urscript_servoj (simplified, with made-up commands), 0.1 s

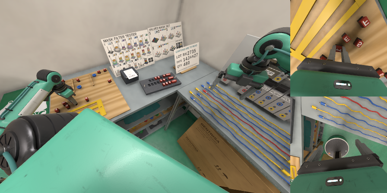R joints 98 37 -84 103 -82 99 -112, 560 -141 232, 0 0 -100, 0 -100 0, 110. L joints 128 135 -117 119 68 -104 172, 213 642 36, -1 -1 -100, -8 100 -1, 19. Torso joints 626. Base. Head 29 51. Camera 119 39 562, 55 31 -78, 49 -87 0
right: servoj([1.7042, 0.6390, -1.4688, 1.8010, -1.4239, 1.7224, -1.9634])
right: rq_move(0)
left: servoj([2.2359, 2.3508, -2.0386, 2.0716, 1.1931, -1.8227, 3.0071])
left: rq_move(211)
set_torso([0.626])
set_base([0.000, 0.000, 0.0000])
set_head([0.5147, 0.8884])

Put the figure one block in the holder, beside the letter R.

left: servoj([2.2348, 2.3487, -2.0329, 2.0727, 1.1970, -1.8269, 3.0083])
left: rq_move(255)
set_base([0.000, 0.000, 0.0003])
